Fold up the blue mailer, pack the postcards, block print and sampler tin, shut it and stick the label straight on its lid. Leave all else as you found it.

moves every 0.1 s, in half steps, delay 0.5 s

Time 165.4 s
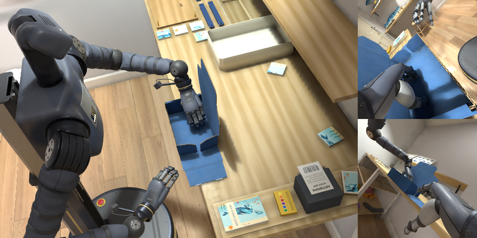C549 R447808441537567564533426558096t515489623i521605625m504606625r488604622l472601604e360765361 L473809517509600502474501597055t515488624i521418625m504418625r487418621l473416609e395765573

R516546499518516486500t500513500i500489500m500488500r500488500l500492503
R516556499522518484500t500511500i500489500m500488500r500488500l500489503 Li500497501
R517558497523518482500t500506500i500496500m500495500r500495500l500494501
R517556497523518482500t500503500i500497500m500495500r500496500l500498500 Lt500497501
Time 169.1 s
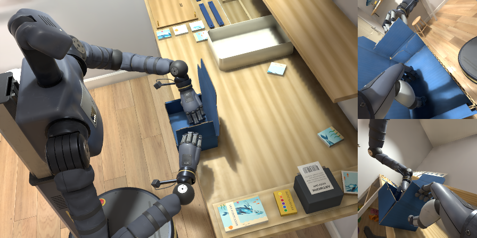C549 R472789470514559579505419559055t515512624i521582626m504582625r488583622l473585609e409778366 L473809517509600501474501597054t515488624i521419626m504418625r487418621l473416609e395766573

R516512526468494482500
R514512522468498482500 Lt501500500
R512514518467502484500i501500500
R511516515467504484500i501499500
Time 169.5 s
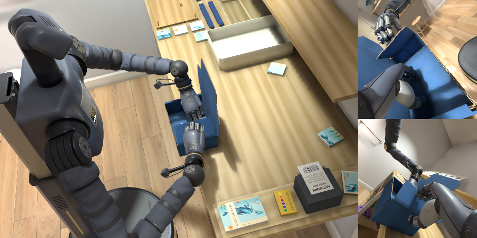C549 R476789477513573568488434574055t515512624i521582625m504582625r488583622l473585609e427772366 L473809517509600501474501597055t515488624i521419625m504418625r487418621l473416609e395766573

R509518514468504482500
R509516511473504486500i500498500
R510512507481504489500
R508508503487504493500i500498500
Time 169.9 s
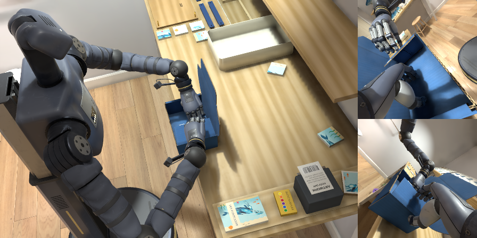C549 R479791482521584550476455586056t515512624i521584626m504582625r488583622l473585609e440767369 L473809517509600501474501597054t515488624i521418625m504418625r487418621l473416609e395766573

Ri500497500
R504504501498500499500 Lt501501501
hold
hold
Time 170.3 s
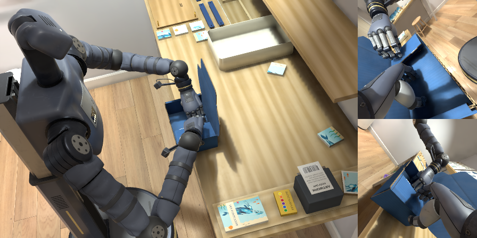C549 R481794484533590529475478594056t515512624i521584626m504582625r488583622l473585609e445766375 L473809517509600501474501597055t515488624i521418625m504418625r487418621l473416609e395766573

hold
hold
R505514504495500496500t500504500i499495499m500496500r500496500l500495500
R504524505491502491500t500512500i500488500m500488500r500488500l500487500
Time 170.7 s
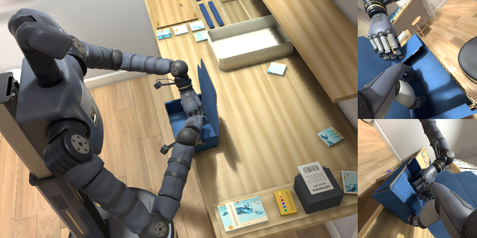C549 R481795484537590524476484596055t515512624i521582626m504582625r488583622l473585609e446767377 L473809517509600501474501597054t515488624i521418625m504418625r487418621l473416609e395766573

R506526505490504493500t500512500i500488500m500488500r500488500l500487500
R509524501490504497500t500499500i500488500m500488500r500488500l500487500 Li500494500
R509526501491504499500t501500500i500498499m500495500r500495500l500497500
R510524500491504499500t502514497i499494498m500500499 Lt501502500
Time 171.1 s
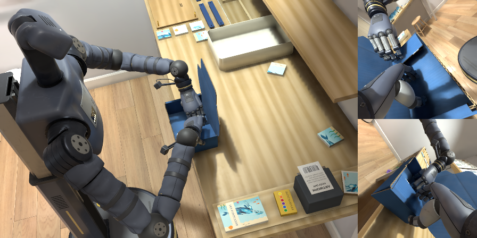C549 R482795484537590524476485596055t515512624i521582626m504582625r488583622l473584609e446767377 L473809517509600502474500597054t515488625i521418625m504418625r487418621l473416609e395766573

R507522497491504499500t501508499i500499499m500503499
R507520497492504497500t500507500i500496500m500499500r500498500l500498500
R506522499496502492500t501506500i500496500r500497500
R504522498501502488500t501507499i500495500l500497500
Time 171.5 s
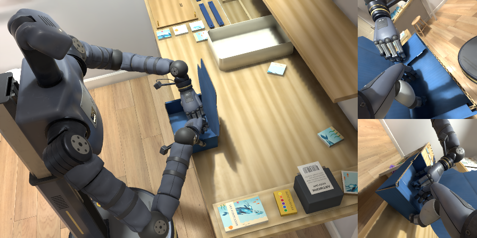C549 R482800484541590516477493597039t515516624i521572626m504567625r488568622l472568609e446768379 L473809517509600502474500597054t515488625i521418625m504418625r487418621l473416609e395766573

R502520497503500485500t501509498i500494499m500497499r500497500l500497500
R505516496504500484500t501509498i500494499m500497499r500497500l500497500
R504514498504500484500t501509498i500494499m500497499
R504512498503500485500t501509499i500495499m500497500r500498500l500498500 Li500493501
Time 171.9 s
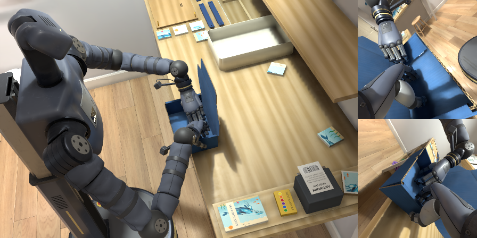C549 R483803483544589510480499598032t515522624i521570625m504568625r488567622l472569609e446769381 L473809517509600502474500597055t515488624i521419625m504418625r487418621l473416609e395766573

R505510496502500484500t501510498i500494499m500497500
R506510495502500484500t502511498i500493499m500497500r500499500l500498500
R508508496504500484500t502512497i500491498m500495499r500498500l500498500
R509504494504500484500t502513497i499489497
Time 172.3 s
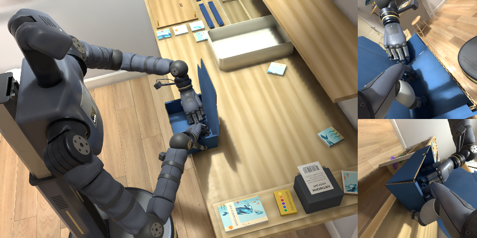C549 R484806482554583512480498598022t515527623i521565624m504564624r488563622l472565609e442771379 L473809517509600502474500597055t515488624i521418625m504418625r487418621l473416609e395766573

R510502493502500484500t502514497i499488497m500494498 Lt501503500
R512502494502502484500t502514496
R512498494501502488500t501515496i500486496m501493497
R509494494t501516495
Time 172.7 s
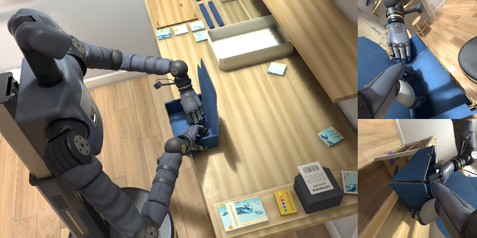C549 R484806482564576515480498598020t515529623i521565625m504563625r488561622l472563609e437773377 L473809517509600501474501597054t515488624i521418626m504418625r487418621l473416609e395766573

hold
R510494497t501517494i498484495m500492496 Lt500505500i501495500
hold
Rt501521493i499481494m500489496r500497500l500497500
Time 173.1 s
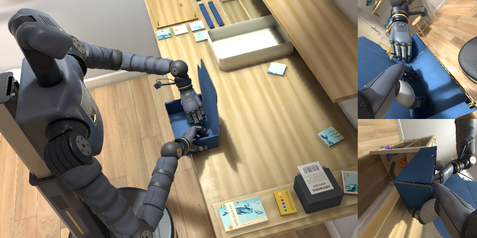C549 R484806482572568517479498598019t515530623i521566625m504563625r488560622l472562609e433775375 L473809517509600501474501597054t515487624i521418626m504418625r487418621l473416609e395766573

Rt501522492i499481494 Lt500506500
Rt501523492i499480494m500489496r500495498
Rt501525491m500489496r500495498l500499500 Li501496499
Rt501526490i499483494m500490496r501495498l500498500 Lt500506501
